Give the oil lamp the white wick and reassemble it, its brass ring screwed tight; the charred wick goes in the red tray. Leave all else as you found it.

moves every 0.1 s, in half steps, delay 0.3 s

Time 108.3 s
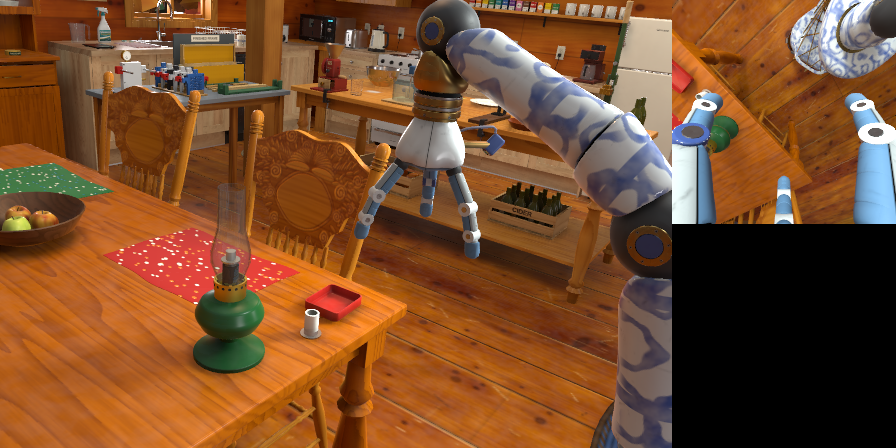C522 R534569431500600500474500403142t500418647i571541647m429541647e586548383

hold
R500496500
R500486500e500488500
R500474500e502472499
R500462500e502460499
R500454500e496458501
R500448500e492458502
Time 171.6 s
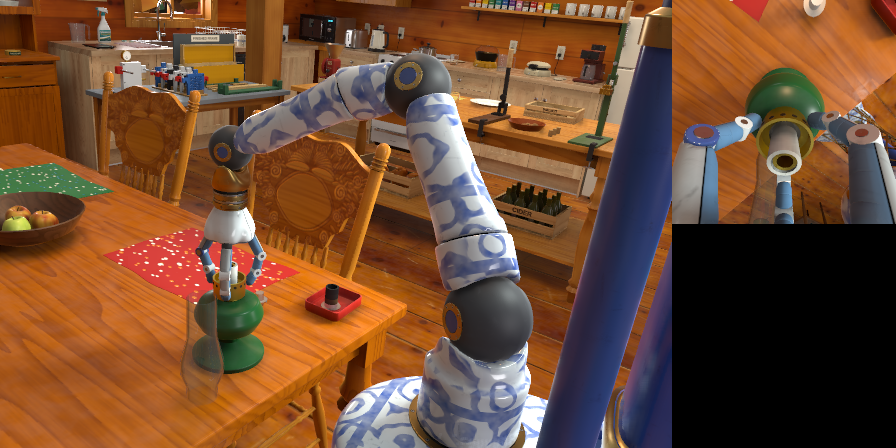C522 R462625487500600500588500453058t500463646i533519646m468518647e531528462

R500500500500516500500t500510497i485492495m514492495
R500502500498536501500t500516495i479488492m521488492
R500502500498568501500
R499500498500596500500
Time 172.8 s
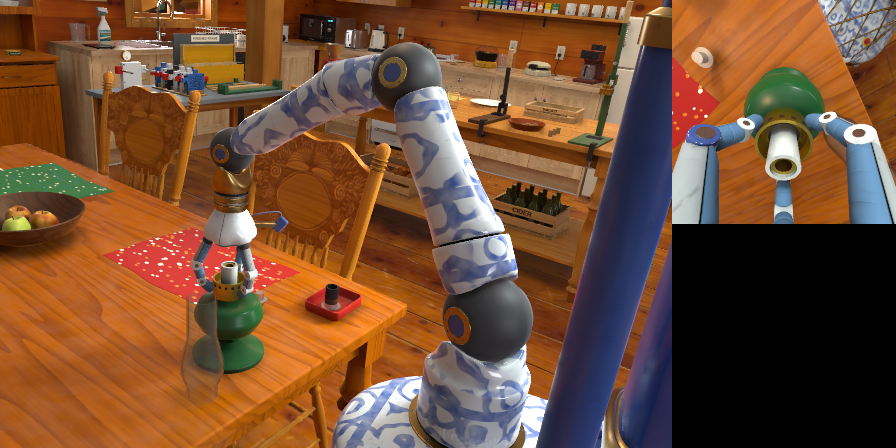C522 R462626487500600500456500410053t500465646i530517646m470516646e525524452

R499500498498610501500
R499500498498610501500i483489494m520491493
R501500498500610500500
R501500498500610500500
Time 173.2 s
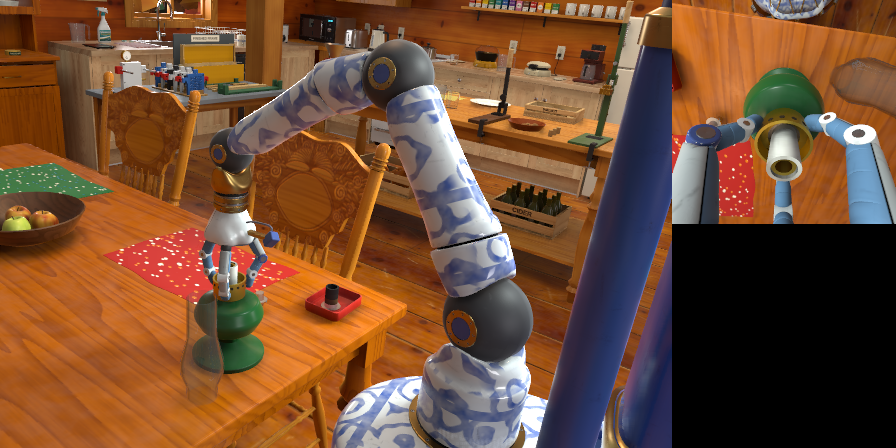C522 R462626487500600500404500472053t500466646i530517646m470516646e522523447

R499500498498608501500
R499500496498608501500
R499500496500608500500
R499500498500608500500
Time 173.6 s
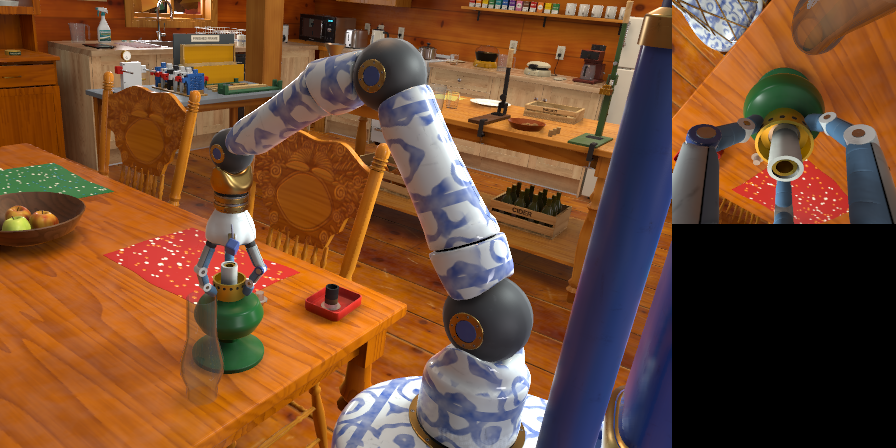C522 R462626487500600500415500552053t500466646i530517646m470517646e518523443

R499500498498610501500
R499500498498612501500
R499500498500610500500i481489493e488502487
R499502498499610498500
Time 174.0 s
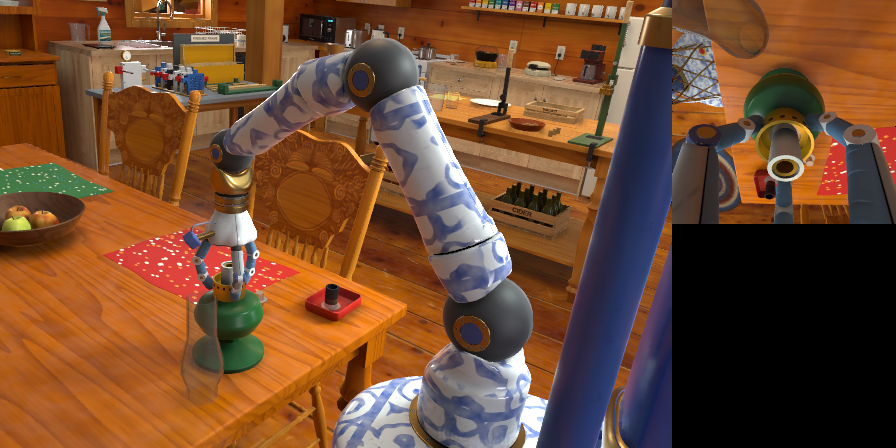C522 R462626487500600500481500598053t500466646i531517646m471517646e515523439

R499502498500608500500
R499502498500610500500
R500504500500610500500
R500504500499608498500
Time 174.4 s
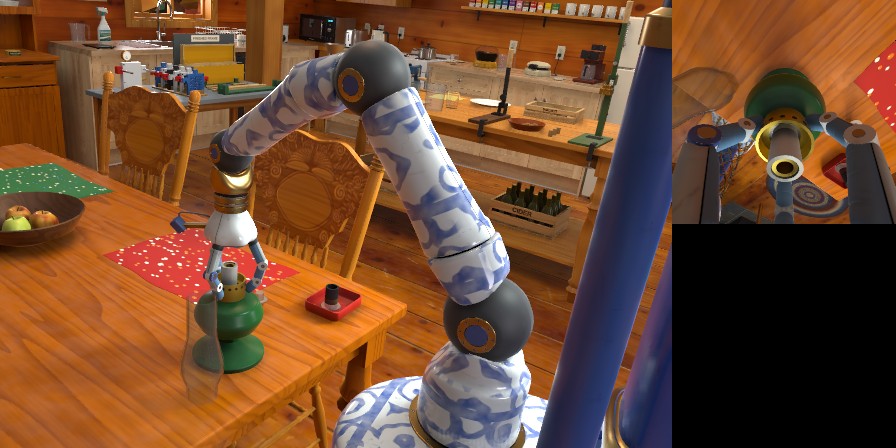C522 R462626487500600500568500574052t500466646i531517646m471518646e512523436

R502504499499610498500
R502506499499610498500
R502506499499612498500
R502506499499604498500
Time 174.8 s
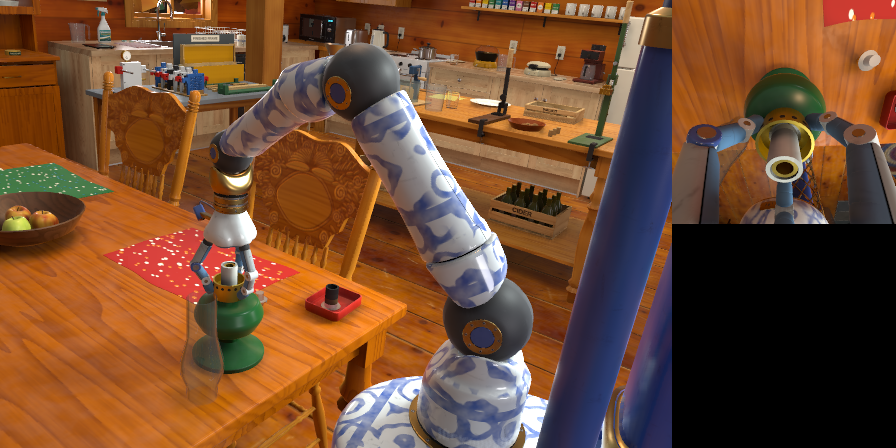C522 R462626487500600500599500511052t500466646i531517646m471517646e508524432

R502506499500578500500i479492493m517489494
R502506499500552500500
R502504499499528498500i476497493m513484494
R502504501m512482494
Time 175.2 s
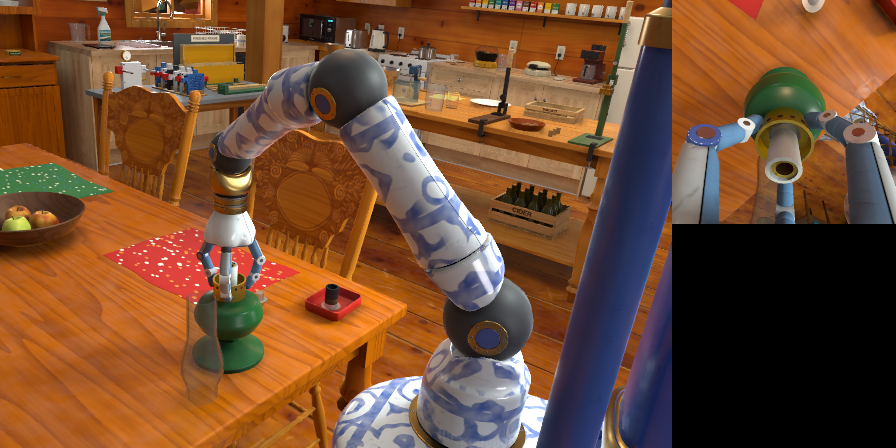C522 R462626487499600500581500442053t500466646i533513646m474520645e505526428

hold
Ri475498493m512481494
hold
Ri478496493m514485493
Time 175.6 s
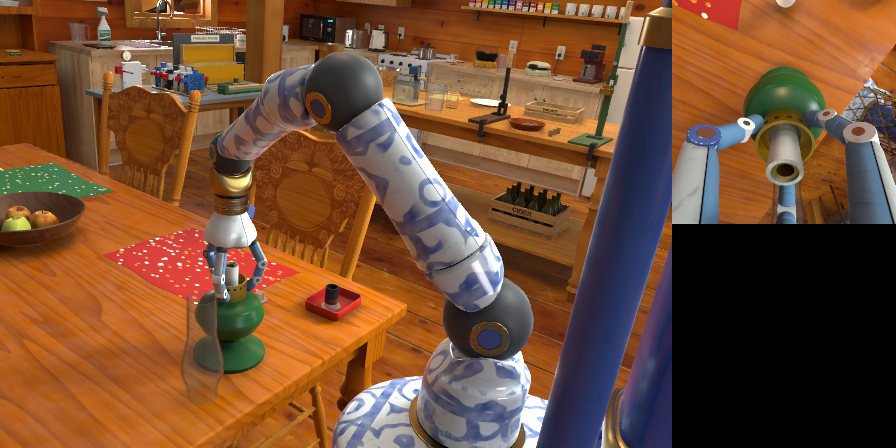C522 R462626487500600500574500432053t500466646i533514646m473520646e504527427

Rt500507498i490498498m507493497
R499500498t500499500i501499500m501502500
Rt500499500i502500500m501502500
R500500500t500499500i502500500m500501500
Rt500498500i501501500m499501500
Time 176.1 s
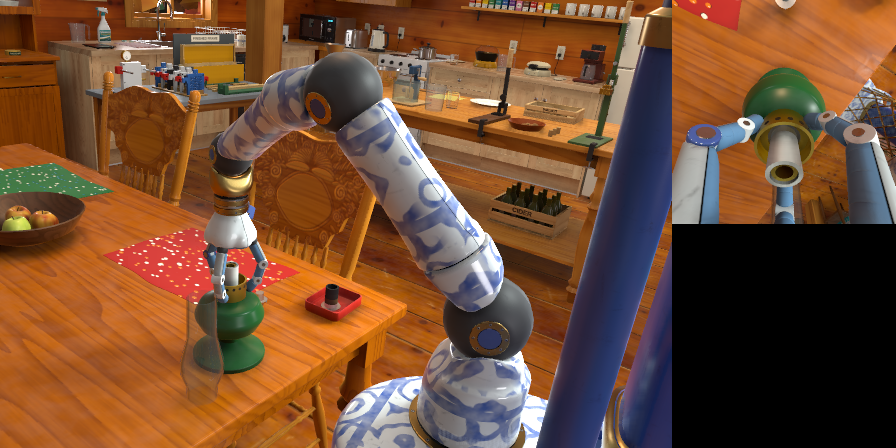C522 R462626487500600500574500433054t500465646i532515646m471519646e504527427

R500498500t500497500i502502500m497502500
R500484500t500494500i504504500m492503500
R500464500i503505501m493502500
R500442500500496500500m495500500
R502424501500488500500
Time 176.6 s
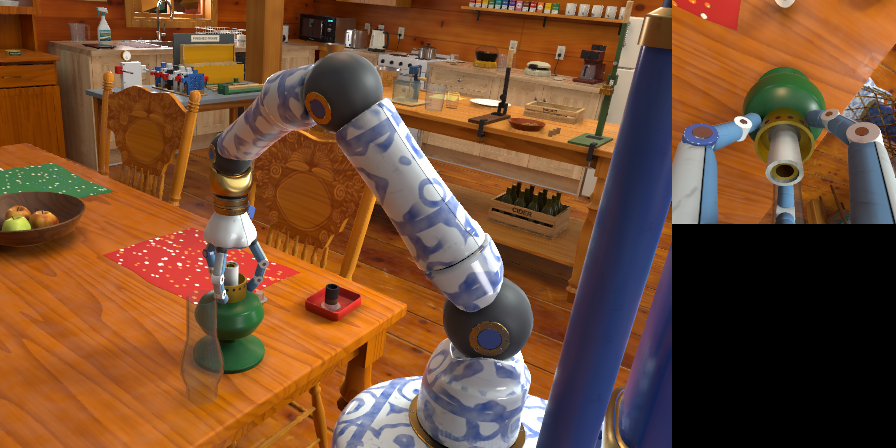C522 R462625487500600500573500432062t500460646i536517646m468522646e504526427

R505424517500480500500t500499501i500501500
R510434541500472500500m499500500
R513462567500468500500
R518496586500466500500
